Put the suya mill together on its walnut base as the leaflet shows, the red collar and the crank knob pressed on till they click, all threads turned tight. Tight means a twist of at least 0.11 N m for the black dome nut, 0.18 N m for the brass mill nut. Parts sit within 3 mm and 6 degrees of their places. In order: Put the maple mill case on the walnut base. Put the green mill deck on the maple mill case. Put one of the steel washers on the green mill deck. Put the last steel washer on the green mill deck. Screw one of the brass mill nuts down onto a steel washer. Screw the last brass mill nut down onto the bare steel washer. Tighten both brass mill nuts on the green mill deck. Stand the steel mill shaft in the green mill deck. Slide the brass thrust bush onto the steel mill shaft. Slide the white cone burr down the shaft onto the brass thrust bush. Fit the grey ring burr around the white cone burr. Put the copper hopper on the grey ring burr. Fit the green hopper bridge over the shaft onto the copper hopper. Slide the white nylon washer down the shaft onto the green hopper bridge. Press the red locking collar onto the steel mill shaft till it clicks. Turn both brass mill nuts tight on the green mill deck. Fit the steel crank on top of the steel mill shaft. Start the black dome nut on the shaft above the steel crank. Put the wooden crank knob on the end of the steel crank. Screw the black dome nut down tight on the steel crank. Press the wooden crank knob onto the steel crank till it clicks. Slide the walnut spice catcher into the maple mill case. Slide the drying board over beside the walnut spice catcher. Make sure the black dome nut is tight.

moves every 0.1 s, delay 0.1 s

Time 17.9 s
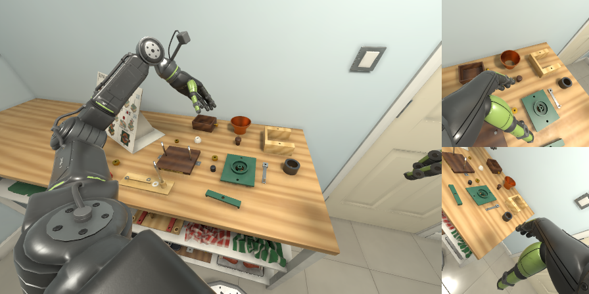C542 R586553275500600500481500598096t515488623i521606624m504606625r487607622l472604602e622528185 L491566372549574454464469412096t515512623i521394624m504394625r487393622l472396602e413563326 E536541

L570518495498503509500e552494525
L568513491502503511500e554489521
L564509489505502512500e552482516
Re500500501 L558505488508501512500e551477511
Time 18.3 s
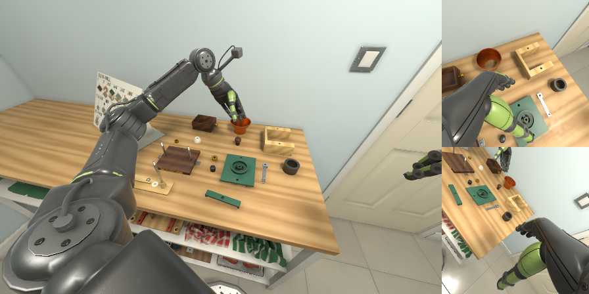C542 R586553275500600500481500598096t515488623i521606624m504606625r487607622l472604602e622528185 L521575371536578449465460415096t515512623i521394624m504394625r487393622l472396602e436561337 E536541

L552501489510501512500e549474506
L546499490512500512500e548472502
L539495492514499511500e541470497
L533493493515499510500e538472494
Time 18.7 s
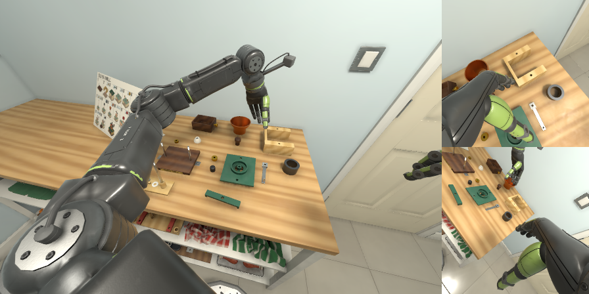C542 R586554275500600500481500598096t515488623i521606624m504606625r487607622l472604602e621528185 L544577368520589460471466410096t515512623i521394624m504394625r487393622l472396602e458550341 E536541

L527490496515499509500e536475492
L523488497515499507500e529475490
L518487499514498506500e524477489
L514487500512498505500e522482490
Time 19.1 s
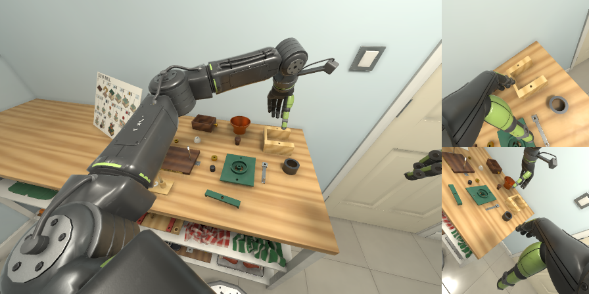C542 R586553275500600500481500598096t515488623i521606624m504606625r487607622l472604602e621528185 L556574367507598481476483404096t515512623i521394624m504394625r487393622l472396602e473537337 E536541

L511488500511499504500e518486491
L507491500509499503500e513488492
L504493500506499502500e509492494
L501495500503499500500
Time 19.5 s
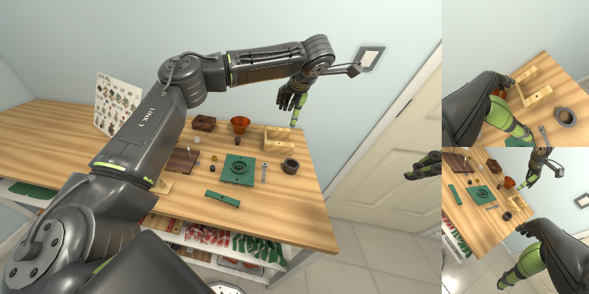C542 R586553275500600500481500598096t515488623i521606624m504606625r487607622l472604602e621528185 L562569368500600498479498402096t515512623i521394624m504394625r487393622l472396602e480530333 E536541

hold
hold
L499499499
hold
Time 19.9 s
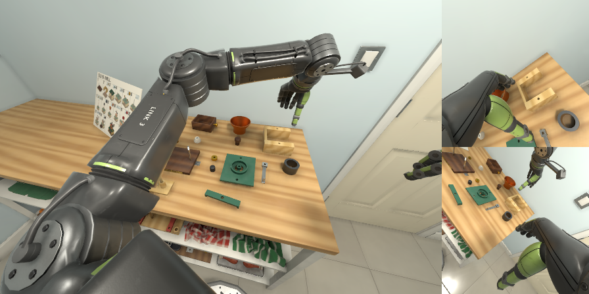C542 R586553275500600500481500598096t515488623i521606624m504606625r487607622l472604602e621528185 L562568368500600500480500402096t515512623i521394624m504394625r487393622l472396602e481529333 E536541

hold
Li501500500r500508501l500501501
Li502500500m501500500r500538496l502520507
Lm502500500r502562471l505552498
Li502500500r502552451l507561471
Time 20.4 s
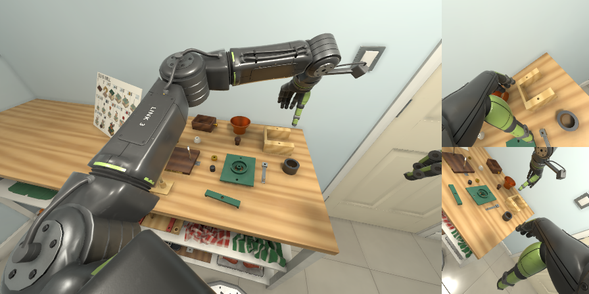C542 R586553275500600500481500598096t515488623i521606624m504606625r487607622l472604602e621528185 L562568368500600500480500402096t515512623i522395624m504394625r487409623l472402605e481529333 E536541

Lr503524452l505539452
Lr501504474l502512465
Ll500499484
hold
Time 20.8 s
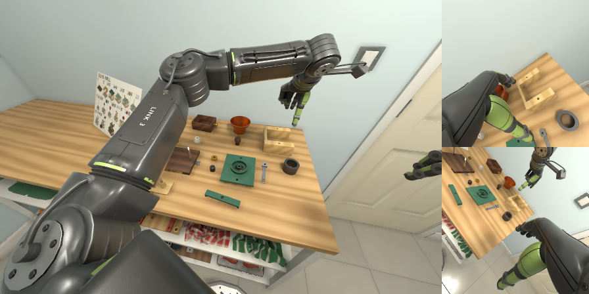C542 R586553275500600500481500598096t515488623i521606624m504606625r487607622l472604602e621528185 L562568368500600500480500402096t515512623i524395624m506394625r490460568l479462565e481529333 E536541

L499504502t500489501i500515501m500512500r500500499l500499497
L500513507t500488501
L500522511t500487501i500512500m500512500
L501528514t500488500i500511500m500512500
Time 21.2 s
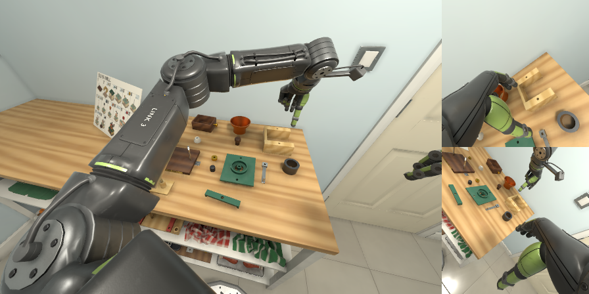C542 R586553275500600500481500598096t515488623i521606624m504606625r487607622l472604602e621528185 L563571369500600500480500402083t515503624i524408626m506403625r490460566l478461560e482531333 E536541

L501531515t500488500i500511500m500512500
L502533515t500489500i500504500m500511500e506516502
L501532515t500496500i500503500m500505500
L501529514t500497500m500503500
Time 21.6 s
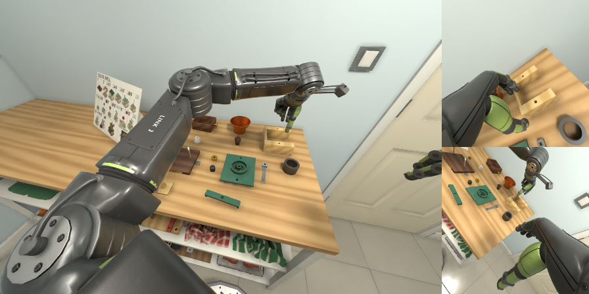C542 R586553275500600500481500598096t515488623i521606624m504606625r487607622l472604602e621528185 L564585376500600500480500402056t515489624i524419626m506418625r490460566l478461560e483538334 E536541

L501526512t500490499i499507499m500505499r500500499l501500499
L500524509t500499500i500501500m501501500r500499500l501500500
L500522506
L500519503500501500500t500504500m500498500r500500501
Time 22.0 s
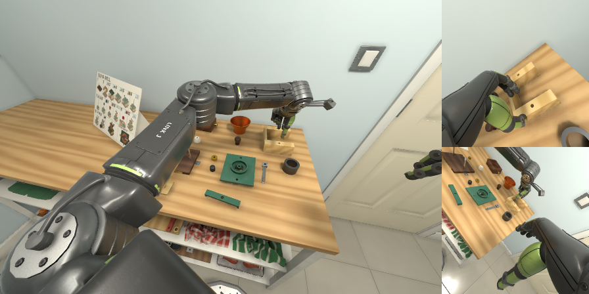C542 R586553275500600500481500598096t515488623i521606624m504606625r487607622l472604602e621528185 L565597381500600500480500402044t515482624i523423625m506422625r490460566l479461559e486545335 E536541

L499516501
L498512500
L498508500
hold
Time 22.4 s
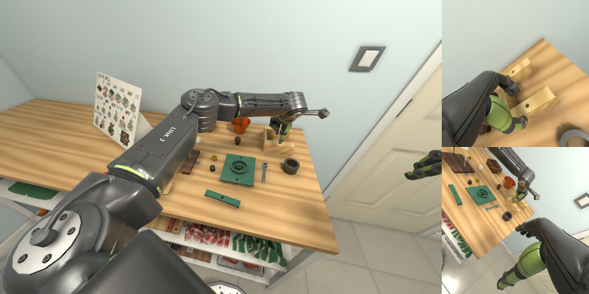C542 R586553275500600500481500598096t515488623i521606624m504606625r487607622l472604602e621528185 L565605383500600500479500402050t515486624i524421626m506421625r490460566l479461560e486549335 E536541

hold
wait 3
L498498499
hold
hold
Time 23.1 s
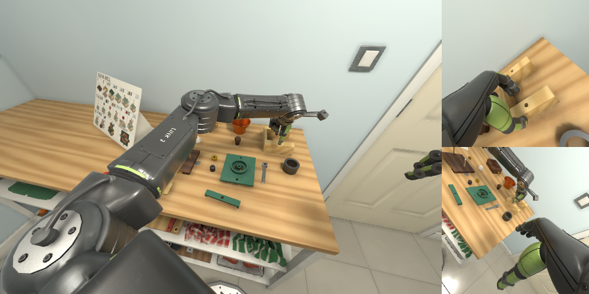C542 R586553275500600500481500598096t515488623i521606624m504606625r487607622l472604602e621528185 L565606383500600500479500402050t515486624i524421626m506421625r490460566l479461560e486549336 E536541

hold
L498509500e503503500
L498520499501500500500e503508500
L498524499e503512500
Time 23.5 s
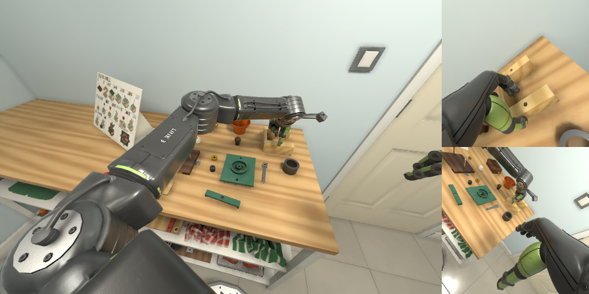C542 R586554275500600500481500598096t515488623i521606624m504606625r487607622l472604602e621529185 L565609383500600500480500402050t515486624i524421626m506421625r490460566l479461560e486550336 E536541

L498523499t500494500i500505500m500505500e503513500
L498518500e503509499
L499513500i500505500m500505500
L499506499m500501500r500500499
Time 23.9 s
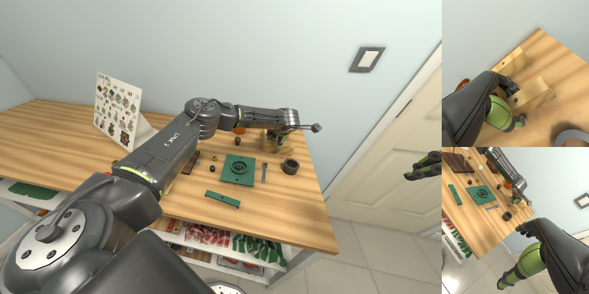C542 R586553275500600500481500598096t515488623i521606624m504606625r487607622l472604602e621528185 L564618383500600501479500402041t515481624i524425626m506425625r490460566l479461560e487554336 E536541

L499500499t500490499i499506499m500504499r500500498l500500498
Lt500497500i500503500m500502500r500500499l500500499
Lt501490498i499506499m500506499r500500498l500500498
Lt500498501i500504501m500503501r500500501l500500501
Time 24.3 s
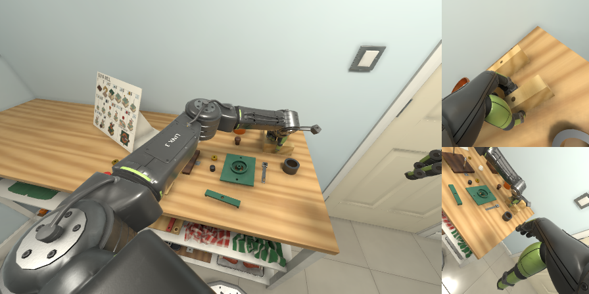C542 R586553275500600500481500598096t515488623i521606624m504606625r487607622l472604602e621528185 L565619382500600501479501402031t515475624i523430625m506428625r490460565l479461559e487555336 E536541

Lt500503501i500504500m500503501
Li501499500m500504501
Lm500505500
Li500498500m500503500
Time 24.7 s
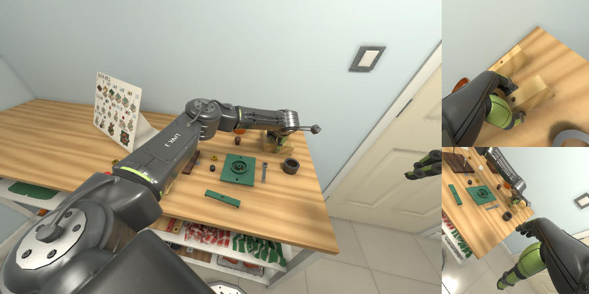C542 R586553275500600500481500598096t515488623i521606624m504606625r487607622l472604602e621528185 L565619383500600501479501402029t515477625i524432626m506433626r490460566l479461560e487555335 E536541

Lt500489498i499506499m500504498r500500499l500500499
Lt501480495i499511498m500507497r500500497l500500497
Lt502475492i499513496m500510495
Lm500511495r500500497l501500497
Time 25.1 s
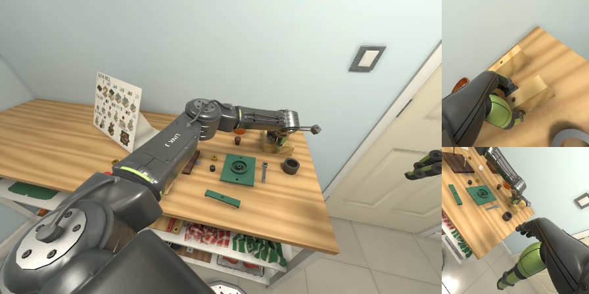C542 R586553275500600500481500598096t515488623i521606624m504606625r487607622l472604602e621528185 L565619382500600501479500402024t515474624i524434625m506434625r490460564l479460558e487555336 E536541

Li498512496m499512495r500500497
Lt502477493i498512497r500500497l501499498
Lr500500497l500499498
L498496500
L498483500r500499497l500500498
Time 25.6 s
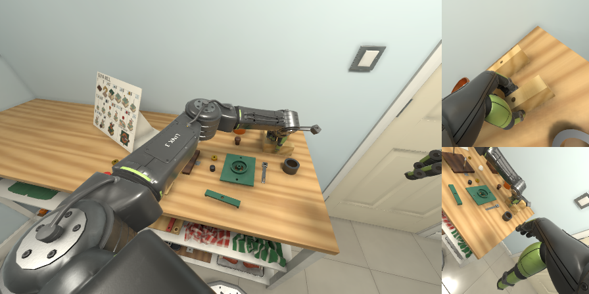C542 R586553275500600500481500598096t515488623i521606624m504606625r487607622l472604602e621528185 L565619382500600501479500402024t515473624i524435625m506435625r490460560l479460554e487555336 E536541

L499469500500501500500
L499463499500507500500l500499498
L499465498501513499500
L498474495501517499500r499499499
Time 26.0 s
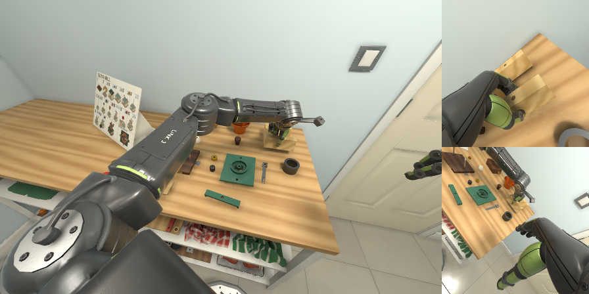C542 R585553274500600500481500598096t515488623i521606624m504606625r487607622l472604602e621528185 L564609382500600500475500403024t515473624i524434626m506434625r491459557l479459552e485550336 E536541

L499484491501519499500
L498489488502520499500e483496505
L498490486502520499500r500498499e483495504
L498491485501520499500e483496503
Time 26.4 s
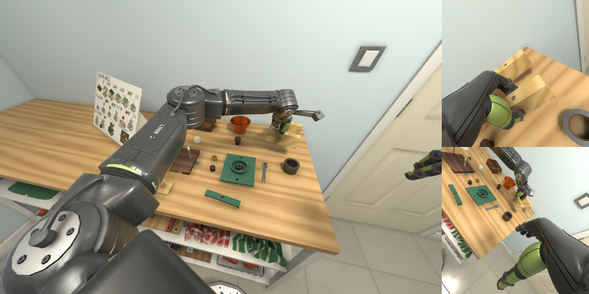C542 R586553274500600500481500598096t515488623i521606624m504606625r487607622l472604602e621528185 L564602379501600502449502414024t515473624i524434626m506434625r490458556l478458551e477547338 E536541

L498491483501520499500
L498490483501520499500
L498491484501520499500
L498491484500520499500
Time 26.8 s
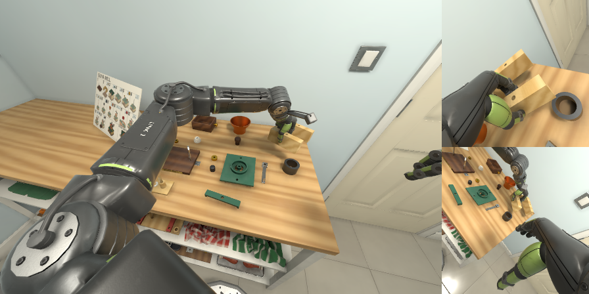C542 R586553274500600500481500598096t515488623i521606624m504606625r487607622l472604602e621528185 L564598372502600503425503433024t515473624i524434626m506434625r490457556l478458551e470546339 E536541

L498490483500520498500
L498490483501520498500
L498491483501520499500
L498491483500520499500
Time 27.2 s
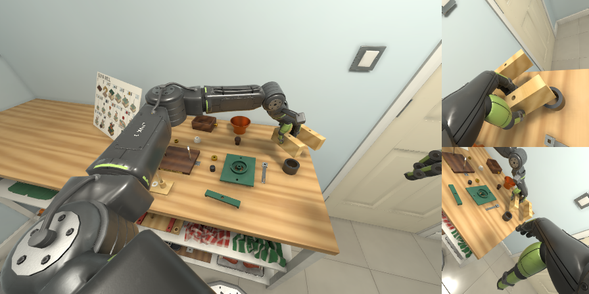C542 R586553275500600500481500598096t515488623i521606624m504606625r487607622l472604602e621528185 L564595365504600503409505459024t515473624i524434626m506434625r490457556l478458551e464548340 E536541

L498491483500520498500
L498491484500520498500e499504501
L498491484500520498500e500502500
Re499499500 L499490484500520498500
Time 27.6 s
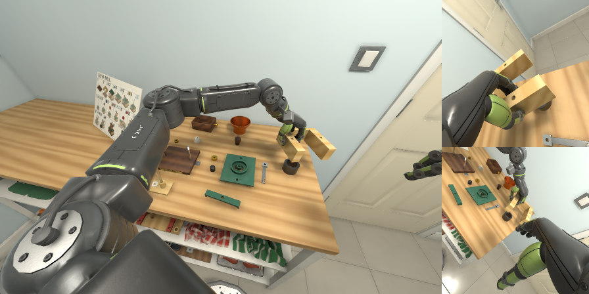C542 R586554275500600500481500598096t515488623i521606624m504606625r487607622l472604602e621529185 L563592358506600501401506489024t515473624i524434626m506434625r490457556l478458551e463550341 E536541

L498491483500520499500
L499489483499521498500
L498492483499520498500
L498491484499520498500
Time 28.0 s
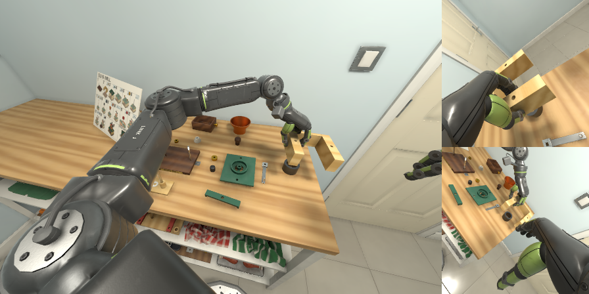C542 R586553275500600500481500598096t515488623i521606624m504606625r487607622l472604602e621528185 L563588351508600499402508519024t515473624i524434626m506434625r490457556l478458551e464551341 E536541

L498491485500519499500
L498492486500517499500
L498493487499514499500
L498494489499512499500i498514495
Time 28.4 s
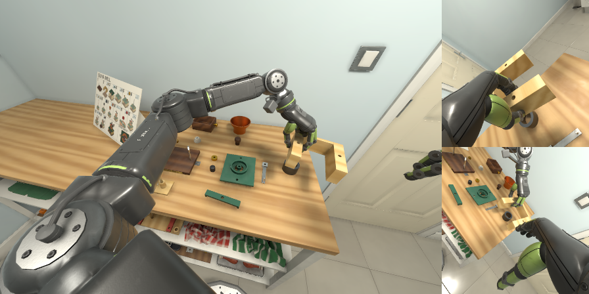C542 R586553275500600500481500598096t515488623i521606624m504606625r487607622l472604602e621528185 L563585344509600497412509546024t515473624i524434626m506434625r490457556l478458551e468553340 E536541

L499494492499510499500
L499496495
L499497498499501499500
hold
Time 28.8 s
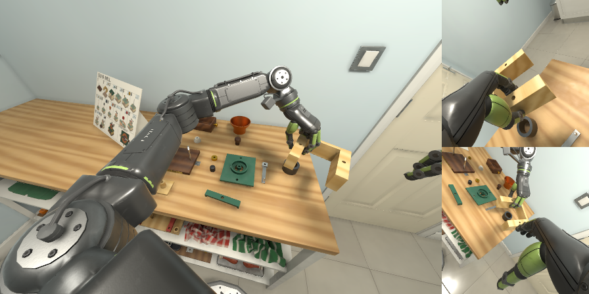C542 R586553275500600500481500598096t515488623i521606624m504606625r487607622l472604602e621528185 L563584341509599494419510558024t515473624i524434625m506434625r490457556l478458551e471554340 E536541

L498498500500500499500
B500501501
B498508506
B493521517
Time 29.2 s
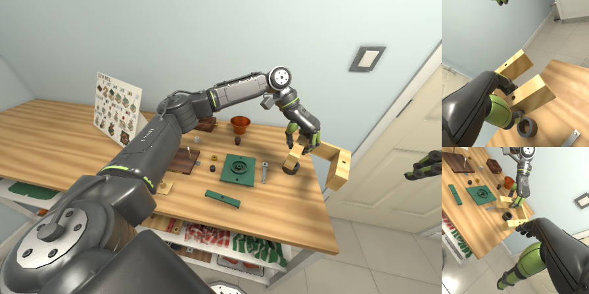C542 R586553275500600500481500598096t515488623i521606624m504606625r487607622l472604602e621528185 L563584341509599494419511558024t515473624i524434625m506434625r490457556l478458551e471554340 E536541

B488536529
B484547537
B482552541
B482551541
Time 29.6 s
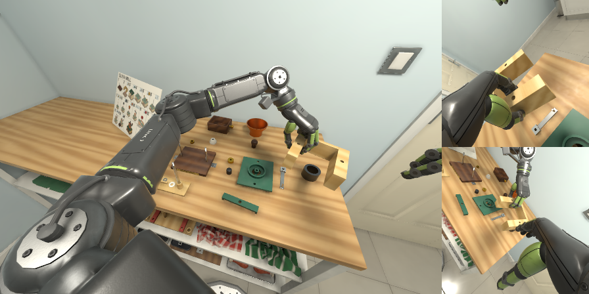C542 R584553275499600500481500598096t515488623i521606624m504606625r487607622l472604602e618527187 L561584342509599495419510558024t515473624i524434625m506434625r490457556l478458551e467554341 E536541

B484545537
B488535529
B493521518
B497509507
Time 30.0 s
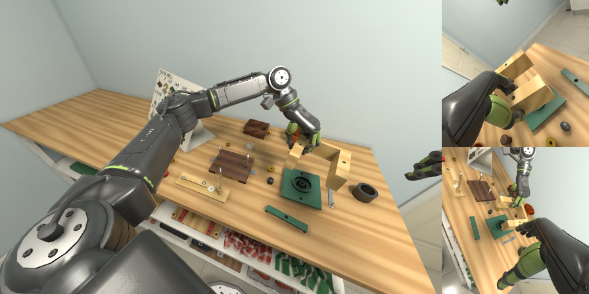C542 R586553274500600500481500598096t515488623i521606624m504606625r487607622l472604602e623528184 L564584341510599494419511558024t515473624i524434625m506434625r490457556l478458551e473554339 E536541

B499509507
B498521516
B496536527
B494548535
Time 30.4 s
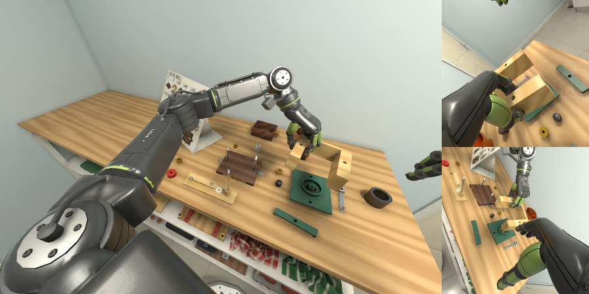C542 R585554275498600501482499598096t515488623i521606624m504606625r487607622l472604602e618528187 L562584341508600495419510558024t515473624i524434625m506434625r490457556l478458551e468554342 E536541

B493553539
B493553539
B494547534
B495537527
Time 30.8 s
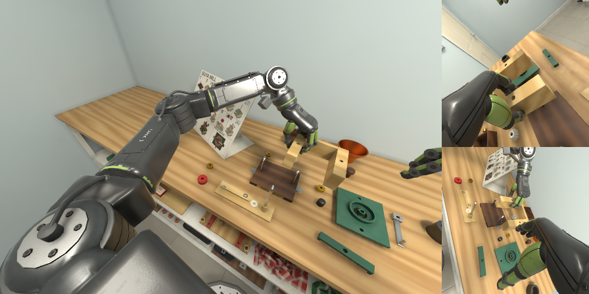C542 R585553275501600500481500598096t515488623i521606624m504606625r487607622l472604602e622527184 L562584341510599494419512558024t515473624i524434625m506434625r490457556l478458551e471554338 E536541

L506497494500500500500 B496524519
B498510509
L502498498
hold
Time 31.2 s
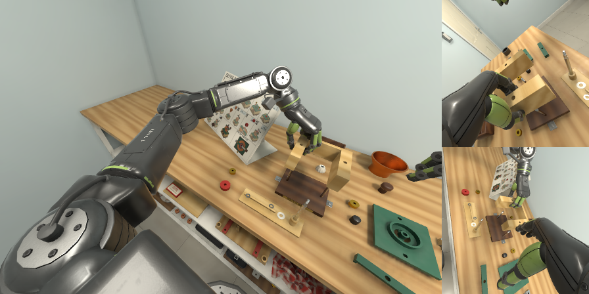C542 R586553274500600500481500598096t515488623i521606624m504606625r487607622l472604602e623528183 L564584340510599494419511558024t515473624i524434625m506434625r490457556l478458551e473554339 E536541

hold
hold
hold
Lt504478493m500512495
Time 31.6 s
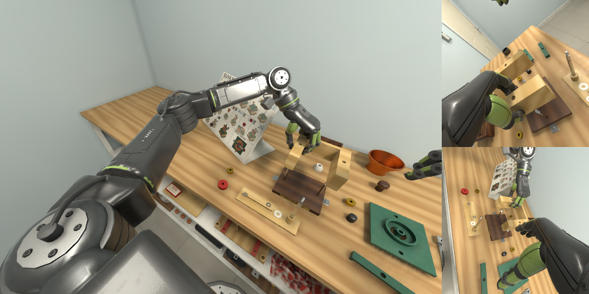C542 R586553275499600500481500598096t515488623i521606624m504606625r487607622l472604602e620528185 L563584341509599494419511558024t515473624i524434625m506434625r490457556l478458551e470554340 E536541

hold
hold
E499500
E483502
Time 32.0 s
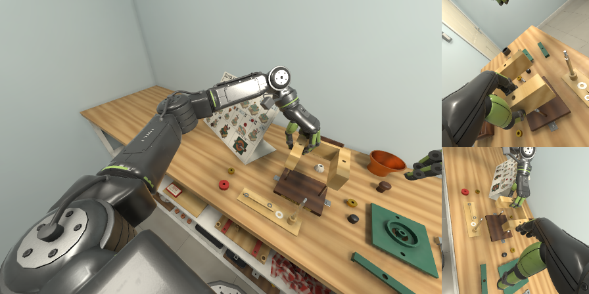C542 R586553275500600500481500598096t515488623i521606624m504606625r487607622l472604602e621528185 L563584341509599494419511558024t516473624i524434625m506434625r490457556l478458551e471554340 E536541

E455506
E422510
E397513
E391514
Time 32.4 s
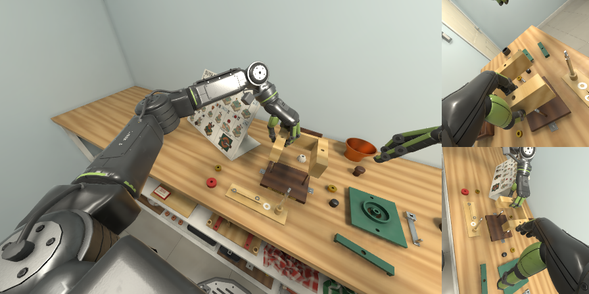C543 R577553287500600500466500594096t515488623i521606624m504606625r487607622l472604602e626527204 L544584349510599496411511545024t516473624i524434625m506434625r490457556l478458551e454553334 E527542

E405512
E437508
hold
Lt501478493
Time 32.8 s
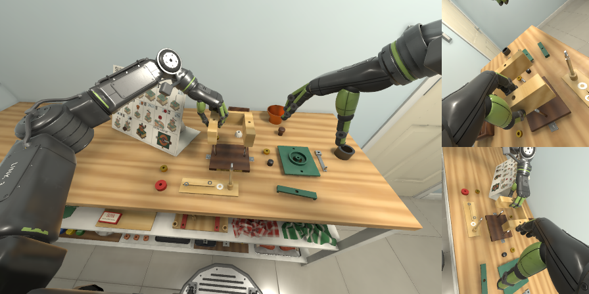C546 R546552314500600500431500572096t515488623i521606624m504606625r487607622l472604602e624526258 L490582357511599500401511505024t516473624i524434625m506434625r490457556l478458551e414552306 E503545

hold
hold
hold
hold
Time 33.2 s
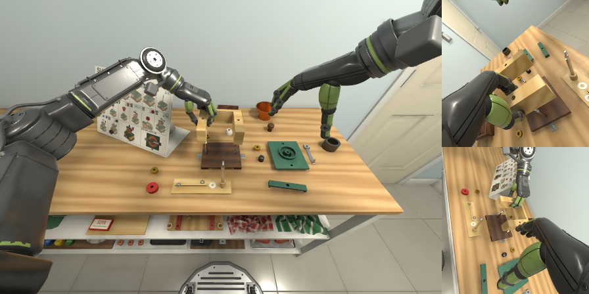C546 R542551316500600500428500569096t515488623i521606624m504606625r487607622l472604602e623526263 L485582356511599501401511500024t515473624i524434625m506434625r490457556l478458551e410552302 E500546

R501502501500498500500t500503501i500497501m500496500r500497500l500498501 L500507498
R504505504500496500500t500512501i500488501m500488500r500488500l500491505 L500516498
R506507506500495500500m500488500r500488500 L500518498
R506508507500494500500t500512500i500489500m500488500r500489500l501493503 L500512499
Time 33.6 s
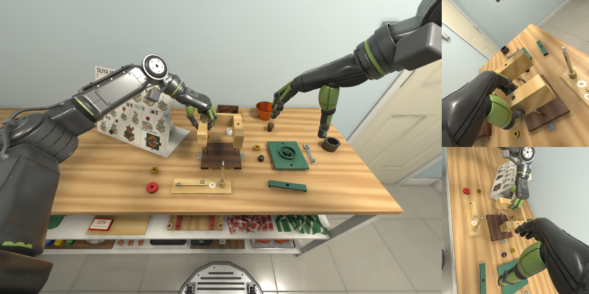C546 R543553317500600500425500566086t515496625i521597626m504598625r488598622l472599605e623527263 L485587356511599500401511500024t515473624i524434625m506434625r490457556l478458551e410554302 E500546

R507509508500494500500t500511500i500489500m500488500r500488500l501489503 L499506499
R508510508500493500500t500513500i500488500m500488500r500488500l500488502
R507509507501493499500t500513500i500489500m500488500r500488500l499489500
R506508507501494499500t500511500i500490500m500490500r500490500
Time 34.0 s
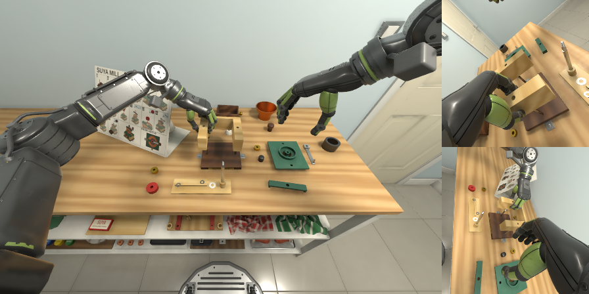C546 R546558321500600500419500558057t515511624i521582626m504583625r488583622l473583610e624531264 L485590356511599501401511500024t515473624i524434625m506434625r490457556l478458551e410556302 E500546

R506508507500494500500t501512498i500493499m500496499r500494500l500497499
R506507506500494500500t500501500i500497500m500497500r500497500l500498500
R505506506500495500500t501511498i500492499m500495499
R505506505500496500500t502527492i500483496m500490498r500499500
